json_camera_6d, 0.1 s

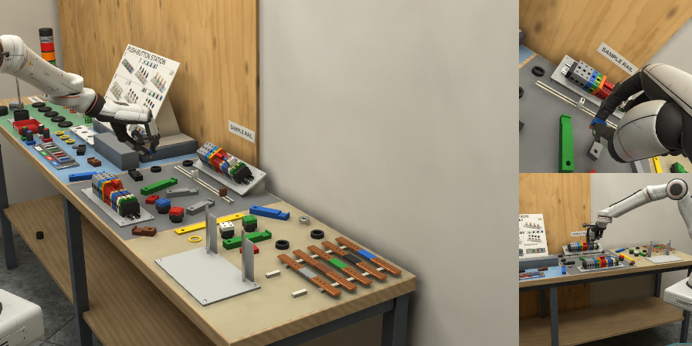R -323 -55 1979, 25 86 45, 85 -42 31, 0, tips 30 73 171, 34 98 177, 9 61 105, -14 57 94, -30 56 85. Base. Camera 1532, 0 -94 -34
{"arm": {"position": [-0.323, -0.055, 1.979], "rotation": [-0.456, -0.305, 0.836, 0.853, -0.417, 0.313], "gripper": 0.000, "thumb": [0.030, 0.073, 0.171], "index": [0.034, 0.098, 0.177], "middle": [0.009, 0.061, 0.105], "ring": [-0.014, 0.057, 0.094], "little": [-0.030, 0.056, 0.085]}, "base": [0.000, 0.000, 0.000]}

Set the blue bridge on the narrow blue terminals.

{"arm": {"position": [-0.345, -0.037, 1.933], "rotation": [-0.448, -0.295, 0.844, 0.862, -0.393, 0.321], "gripper": 0.000, "thumb": [0.031, 0.081, 0.167], "index": [0.032, 0.087, 0.174], "middle": [0.009, 0.061, 0.105], "ring": [-0.014, 0.057, 0.093], "little": [-0.030, 0.056, 0.084]}, "base": [0.000, 0.000, 0.000]}
